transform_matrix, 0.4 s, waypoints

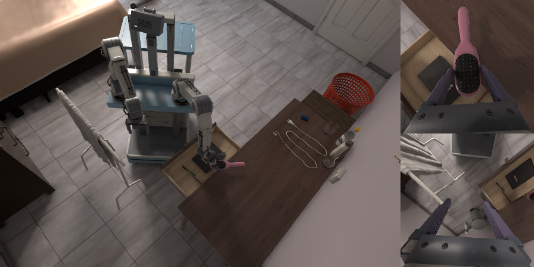R 608 -32 462, 0 0 -100, 0 100 0, 80. L 646 450 170, -5 50 -86, 99 11 0, 67. Camera 1267 171 1619, -50 9 -86, -1 99 11
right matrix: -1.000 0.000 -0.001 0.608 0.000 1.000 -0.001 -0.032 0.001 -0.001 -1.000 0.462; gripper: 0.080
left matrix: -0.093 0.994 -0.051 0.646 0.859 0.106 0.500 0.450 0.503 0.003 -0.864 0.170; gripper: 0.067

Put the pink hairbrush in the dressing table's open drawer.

right matrix: -1.000 -0.001 0.000 0.608 -0.001 1.000 0.000 -0.032 0.000 0.000 -1.000 0.462
left matrix: -0.322 0.928 -0.190 0.560 0.805 0.374 0.461 0.370 0.499 -0.005 -0.867 0.158; gripper: 0.057
